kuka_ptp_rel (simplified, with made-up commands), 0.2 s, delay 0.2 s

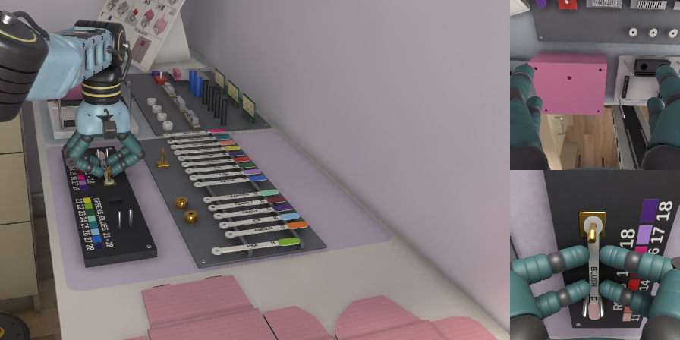R joints 55 56 -80 122 63 -84 -113, 366 -184 785, 0 -1 -100, -100 2 0, 7, tips 19 -12 109, 19 11 109, -19 12 109, -19 -12 109. L joints 106 51 -95 94 -80 97 -47, 498 247 1023, 0 0 -100, 0 -100 0, 112, tips 19 66 131, 19 -66 131, -19 -66 131, -19 66 131. Torso joints 663. Base. Camera 243 -1046 1216, 38 82 -43, 92 -38 8

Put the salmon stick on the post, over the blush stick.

R: PTP_REL {A1 1.27, A2 -2.81, A3 2.14, A4 -3.11, A5 1.81, A6 -2.38, A7 7.60}
R: GRIP(7.7)
R: SET_index({index_x 0.0, index_y 1.3, index_z -0.1})
L: PTP_REL {A1 -0.02, A2 -0.04, A3 -0.01, A4 -0.08, A5 0.00, A6 0.00, A7 -0.04}
